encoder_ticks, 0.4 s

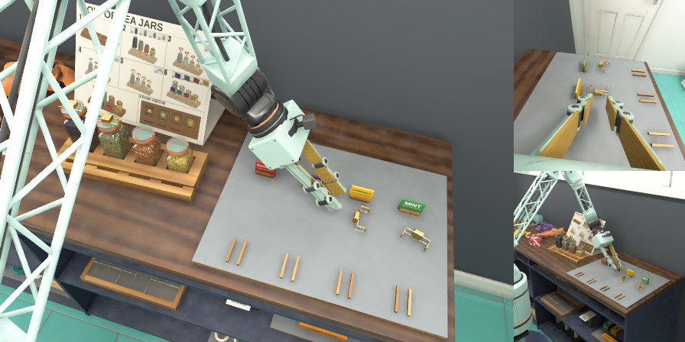R joints 15 34 124 -78 44 -33, 615 -399 908, -4 -70 -72, -100 5 0, 36. Torso joints 22. Base. Camera 50 -351 1656, 60 15 -78, 29 -96 4
2221,2430,3456,1157,2552,1672,36,22,0,0,2048

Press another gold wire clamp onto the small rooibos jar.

2244,2447,3457,1103,2543,1701,36,22,0,0,2048
